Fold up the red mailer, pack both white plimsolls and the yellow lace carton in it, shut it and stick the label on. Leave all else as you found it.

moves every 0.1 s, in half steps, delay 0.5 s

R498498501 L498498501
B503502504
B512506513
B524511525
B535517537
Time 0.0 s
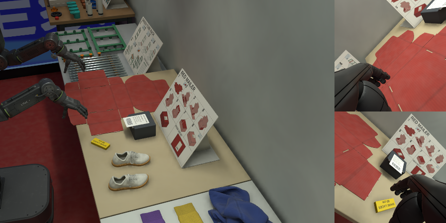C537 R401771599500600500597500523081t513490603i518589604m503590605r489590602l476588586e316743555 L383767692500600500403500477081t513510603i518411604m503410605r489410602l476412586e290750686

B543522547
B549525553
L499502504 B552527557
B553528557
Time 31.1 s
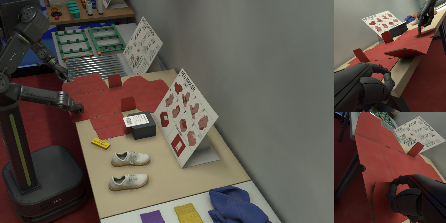C537 R391805640501600502543498590000t528566579i525595601m505534554r492532549l481531546e324724594 L356810723516591463408528528000t528434580i524408602m504466554r492468549l482469546e281730780

Ri500492503
L502498499
hold
Ri499492503 L502500499
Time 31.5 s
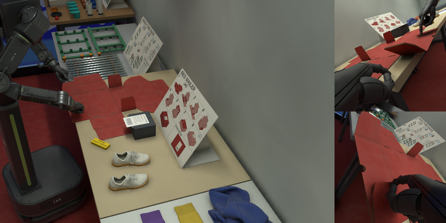C537 R391805640501600502543498590000t528566579i525595601m505534554r492532549l481531546e324724594 L355811724516591462408528527000t528434580i524408602m504466554r492468549l482469546e282730780

Ri499491503 L502500499
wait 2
Ri499490503 L497504478497498499500
L496506459496496499500
L497506457
Ri499490503 L502502468
L507494477
L509484481504500501500
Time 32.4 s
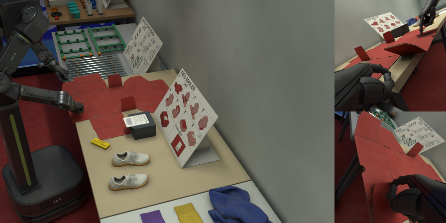C537 R391805641501600502543497590000t528566579i524594601m505534554r492532549l481531546e324724594 L356811724516591461408528527000t528434580i524408602m504466554r492468549l482469546e282730780

Ri499489503 L511470475509500503500
L513456469516500505500
Ri499489503 L519444454524500509500
L527436439529500512500
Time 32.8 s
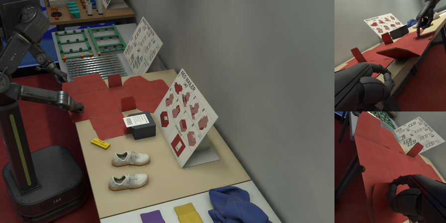C537 R391805641501600502543497590000t528566579i524594601m505534554r492532549l481531546e324724594 L355812717517590460408529525000t528434580i524408602m504466554r492468550l482469546e279734774

L534440428532498515500
Ri500488504 L538452421535498516500
L541476418532498515500
L542498415529498512500i501499500
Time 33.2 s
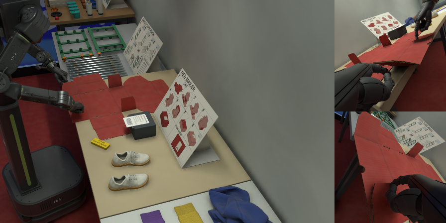C537 R391805641501600502543497590000t528566579i524593601m505534554r492532549l481531546e324724594 L357806712515593466407525528000t528434580i524408602m504466554r492468549l482469546e271738764

L537524425524500509500
R501502496494502502500 L529540440519500507500
R520472496494506502500i499488503 L517546461512502505500i501498499
R542440495496512501500i498488503 L509542476
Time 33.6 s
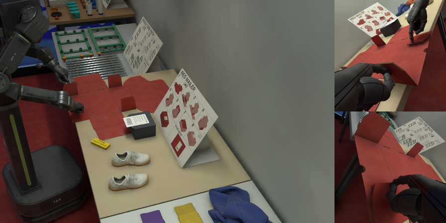C537 R391805641501600502543497590000t528566579i524593602m505534554r492532549l481531546e324724594 L363796698505599487405509531000t528434580i523409602m504466554r492468549l482469546e269747733

R567420492498516501500i498492502 L503526491
R579420485498518501500i499501500 L506506498i501499500
R591432475498520501500i500507498e543520491 L521470512500496500500
R599444469500520500500i501509498e554524491 L541436525501492502500i501500500e527508504
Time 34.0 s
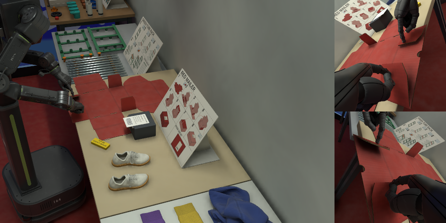C537 R392804640501600501544498590000t528566579i524586604m505534554r492532549l481531546e324724594 L369802687500600500405501531000t528434580i524408602m504466554r492468549l482469546e277749718

R602458459500520500500i501509497e562522489 L554416546500490500500e541516531
R599470448500520500500i501506498e565516486 L554418565498490501500e552518563
R586490433500518500500e556510484 L548432585500490500500i499501500e554516586
R571508421497518499500 L542446598500490500500e551508601
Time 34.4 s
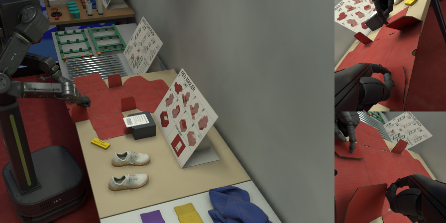C537 R405790637500600500553500585000t528566579i523583605m505534554r492532549l481531546e329726592 L370804686501600500405501531000t528434580i525406602m504466554r492468549l482469546e279750717

R557526409497518499500 L533460609500490500500e539502597
R547538403499520498500 L521472613500488500500e520494584
R539546399499520498500 L503492615500488500500e493488569
R536550401499520498500 L484512614500490500500
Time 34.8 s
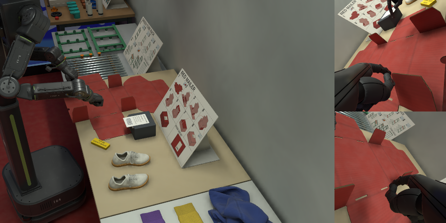C537 R421784629500600501562499578000t528566579i524591602m505534554r492532549l481531546e337729590 L379791694500600500403500526000t528434580i525407602m504466554r492468549l482469546e284752722

R532558408497520499500 L466530611500490500500
R527568420498520501500 L457540608500490500500
R520574443498518501500 L454544605500490500500
R511570467497518499500 L453548603500490500500
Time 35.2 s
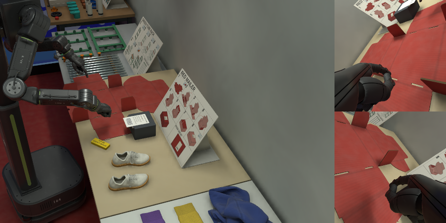C537 R432789613500600501571499571000t528566579i524592602m505534554r492532549l481531546e345730588 L385784713500600500402500519000t528434580i524408602m504466554r492468549l482469546e292752739

R502548487 L456556598500488500500
R497524497 L460566586502488499500
L469574562502490499500
L482570535502490499500
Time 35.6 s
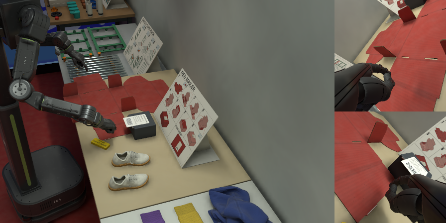C537 R438800597500600502579499561000t528566579i524592602m505534554r492532549l481531546e351732589 L379789733500600500401500513000t528434580i524408602m504466554r492468549l482469546e284748750

R495502506 L494550508
R493502513 L503526491
R493502517 L505508484
R492500515 L506500486
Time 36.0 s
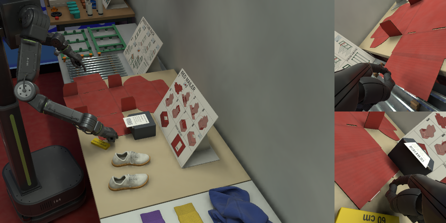C537 R439808594500600501583499556000t528566579i524592602m505534554r492532549l481531546e355735592 L372800750500600500400500506000t528434580i524408602m504466554r492468549l482469546e276743758

R495496510 L503494491
R496490508 L502488493i502500500
R496474508 L502472493
R493458511 L503458491
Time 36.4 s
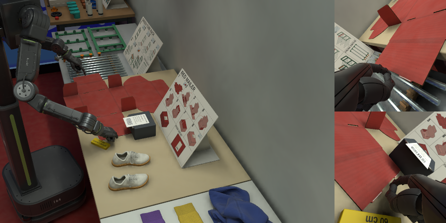C537 R438808595501600500583499556000t528566579i524593602m505534554r492532549l481531546e354735593 L371808752500600500400500502000t528434580i524408602m504466554r492468549l482469546e276744756

R488446516i504502500 L505446484i504497499
R487440525i506502500 L509440476i504495499
R484442535i508502499 L513440467i506494498
R480448542501498502500i509502499 L516446459498502501500i508493498
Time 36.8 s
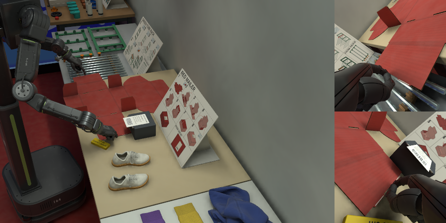C537 R438807597501600500583499555000t528566579i521591602m505534554r492532549l481531546e353735593 L372807750500600501400500502000t528434580i521411603m504466554r492468549l482469546e276744755

R478456549i510502499 L522454451
R478462549503496503500i511502499 L522462451496502501500i509492497
R489472526511496507500i511502499 L512470477489502497500i508493497
R507480489520498510500i500499500 L501476502481502491500i505495497
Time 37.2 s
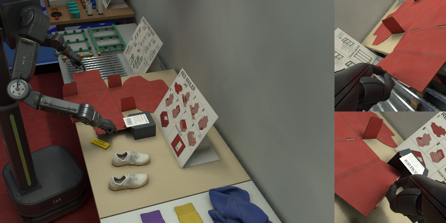C537 R437797599501600500584499555000t528566579i519591603m505534554r492532549l481531546e349733590 L373797748500600501400500501000t528434580i519413604m504466554r492468549l482469546e276744755

R522514451528498514500i496499500 L509490481
R531548427531498513500i495499500 L525504440i503498499
R532576429531500513500i497500500 L542512407500500500500i501498499
R525586446531500513500 L548514394505500503500i500499500
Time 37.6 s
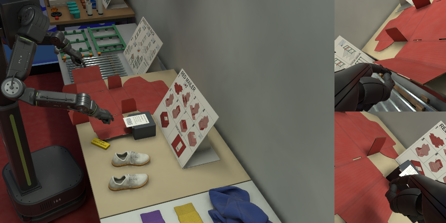C537 R433789607500600501583499555000t528566579i528593602m505534554r492532549l481531546e343731590 L376789740500600499400500501000t528434580i526407602m504466554r492468549l482469546e278746751

R514584472531500513500 L548514393i499501500
R504570492530500514500 L546516395505500503500e557520429
R496544501520502510500 L545514396i499501501e565514459
L545514396504502501500i498501501e570510469
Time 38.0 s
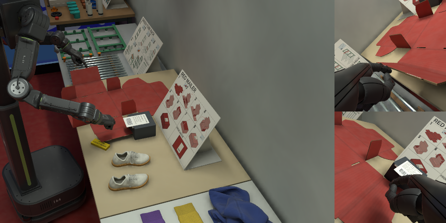C537 R437795598491597520583496556000t528566579i525593602m505534554r492532549l481531546e355731588 L380789732504600492400504502000t528434580i530404600m504466554r492468549l482469546e281749747

R496504501 L543518396504502501500i498502501e568506455
L543524398504502501500i498499500
L541540403504500501500i499499500
L537556413503500501500e563496459
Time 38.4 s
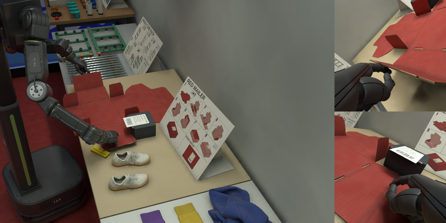C537 R439807595484591537583492555000t528566579i524593602m505534554r492532549l481531546e368735592 L387791714502600494400502501000t528434580i528405601m504466554r492468549l482469546e289752736

L526566435503500503500i500502500e563496495
L517564461504502501500i500503500e557496515
Rl500500499 L509544481503502501500e536496514
Li506497499e519498509
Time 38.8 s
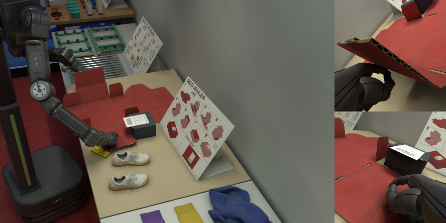C537 R439808595484591539584492554000t528566579i524593602m505534554r492532549l482531546e372735593 L396796694501600498400501502000t528434580i524406602m504466554r492468549l482469546e303753724

Li509494498
L500506494i510495498
Li512493498
Rl501500500 Li513494498
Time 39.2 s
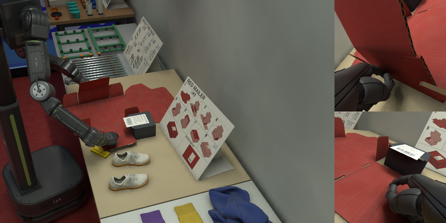C537 R439808595484591539584492554000t528566579i524593602m505534554r492532549l481531546e372735593 L400807686501600501400501501000t528434580i516413603m504466554r492468549l482469546e312753724

Li514490497e524496528
Rl500500501 L502504493i514492497e545490555
Li516490496e560484571
Li516491496e569476573
Li515491496e574470567
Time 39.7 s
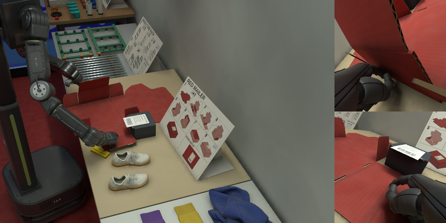C537 R438808595483591539584492554000t528566579i524593602m505534554r492532549l482531545e372735593 L400807686501600500400501500000t528434580i516413603m504466554r492468549l482469546e313753725

R499496504494494495500 L494500506499502504500i515490495e555474560
R498484513484486490500 L482492522499498504500i514489495e519484553
R491480526476480484500 L470466539499496504500i513489494e486492557
R483486533471478482500 L461432550i511491494e473490567
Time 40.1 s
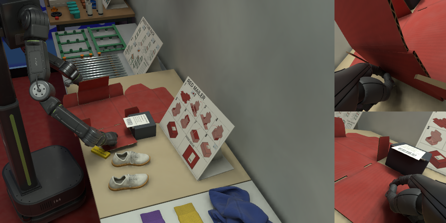C537 R438808595483591539584492554000t528566579i524593602m505534554r492532549l482531546e372735593 L400807685502600500400502500000t528434580i519413604m504466554r492468549l482469546e321751735

R478496536471478480500 L457406562i505495496e468484579
R479504532471476480500 L455396564i501496497e468480579
R483508526472476479500 L458394566i498499500e471476574
R487510519473476481500 L461394561i497499500e481470573
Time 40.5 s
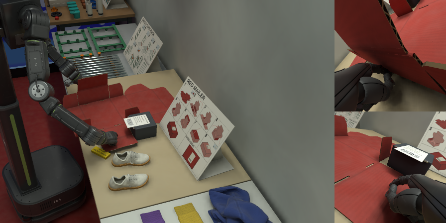C537 R439808596484592535582493557000t528566579i524593602m505534554r492532549l482531546e369735592 L399807687501600500400501499000t528434580i528409602m504466554r492468549l482469546e327748743

R491506511479482486500 L468404546500502500500i493505504e520448582
L482420522497502499500i492507505e584408593
R495504504495496497500i502498501 L488438514500502500500i493508504e639354594
Ri502497501 L491452518501500504500i494505502e632350573
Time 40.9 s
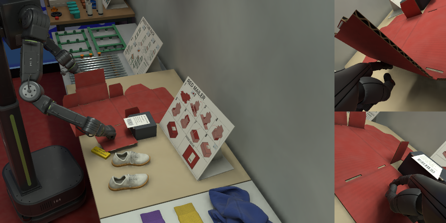C537 R436807601493599513570496571000t528566579i524593602m505534554r492532549l482531546e358735591 L392791698501600500400501498000t528434580i537399596m504466554r492468549l482469546e320744759

Ri502496501 L490454520i496502501e601368546
Ri502496501 L498448501e593380515
L512438471e614370476
Ri502496502 L529446438e619386439
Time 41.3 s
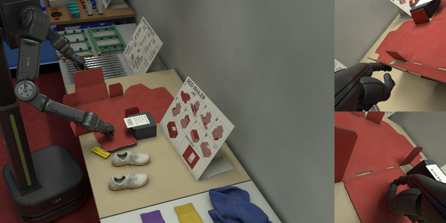C537 R435808603500600501563499577000t528566579i523595601m505534554r492532549l482531546e355734591 L387776704502600499400502499000t528434580i530403600m504466554r492468549l482469546e325737770

L544474413e602436411
Ri503496502 L550508400
Ri502495502 L550536400e538548402
L544560413e506586412
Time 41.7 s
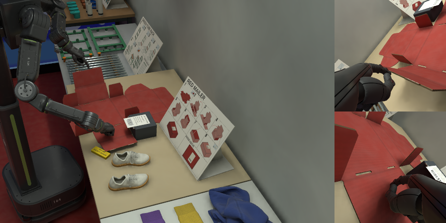C537 R435807603501600501563498578000t528566579i523594601m505534554r492532549l482531546e355734591 L387767706501600500400501498000t528434580i524407602m504466554r492468549l482469546e351707778

L535584430e476614426
L525602446e452626435
L518614459e436624438
L513618467e428612437
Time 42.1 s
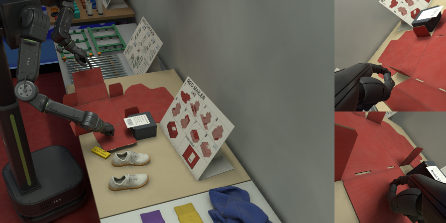C537 R435808603501600501563498578000t528566579i524594601m505534554r492532549l482531546e355734591 L394763693500600500400500498000t528434580i524407602m504466554r492468549l482469546e364699766

L507622475e423600436
L503618484e424586438
L498606492e429570443
L496582499e444548457
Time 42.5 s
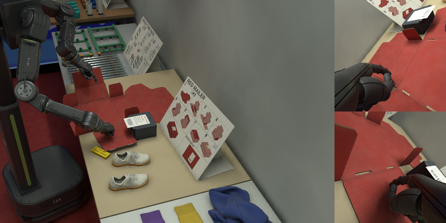C537 R435807603501600501563498578000t528566579i524593602m505534554r492532549l482531546e355734591 L402776679499600500400499498000t528434580i524407602m504466554r492468549l482469546e362717752

L494548502e467528475
Ri501494501
hold
Ri501493502
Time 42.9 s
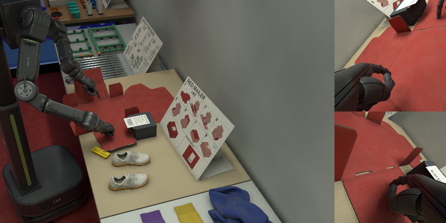C537 R435807603501600501563498578000t528566579i524594602m505534554r492532549l482531546e355734591 L405800673499600500400499498000t528434580i524407602m504466554r492468549l482469546e347738738

hold
R495506504 L496506508i500502500
R491506511499502503500 L495506516e490504509
R484508524 L493506530501502502500i500503501e481510519
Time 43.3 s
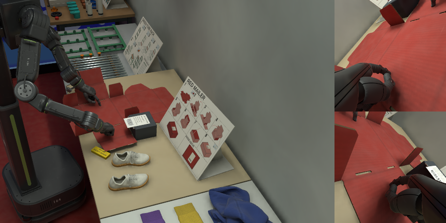C537 R435807603501600501563498578000t528566579i524593601m505534554r492532549l482531546e355734591 L404807673501600500400501499000t528434580i524406602m504466554r492468549l482469546e343741735

R478508536497504503500i502493502 L489506545501504502500e470514531
R473508546497504503500 L486506557501506502500i499503501e461516537
R472508551497506503500 L486506561501506504500i499504502e463512541
R473508553497506503500i502493502 L488506561501506504500
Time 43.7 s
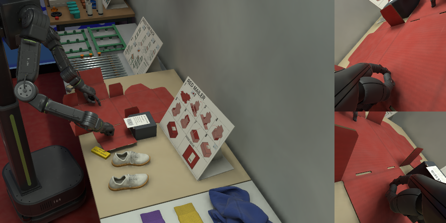C537 R435807603501600502563498578000t528566579i524593601m505534554r492532549l482531546e355734591 L404807673501600499400501499000t528434580i524406601m504466554r492468549l482469546e343741735

R472508551497506503500 L488506561503506501500
R470510551497504503500i502494502 L488506562503506501500i498506502
R471510553497504503500 L488506562501506502500i497506502
R471510553497504505500i503494502e471514528 L488506562501506504500i497507503
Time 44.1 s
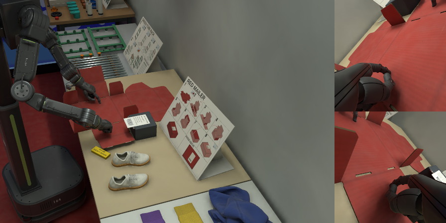C537 R431807611502600502566498575000t528566579i523591602m505534554r492532549l482531546e349735593 L403808681501600499400501502000t528434580i526405601m504466554r492468549l482469546e336743742

R471510553497506505500i503495502 L486506561501506504500
R473510553 L486506561i497507503
R473510553497504503500i503496502 L488506562501504504500
R471508553497506503500i503497501e480502517 L488506562501506504500e488480548
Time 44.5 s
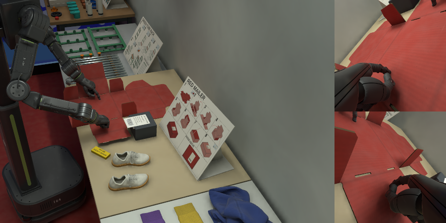C537 R427807618502600502568497573000t528566579i523590602m505534554r492532549l482531546e345736595 L401808690502600500400502505000t528434580i526406601m504466554r492468549l482469546e333743748

R471508553e483498507 L488506562501506504500e490478547
R469508556497506505500i503497501e486496502 L485506566501506504500e486478548
R466508565497506505500e485498507 L484506574501506504500e481476552
R467508561497506505500e487500511 L484506570503506503500e483476545
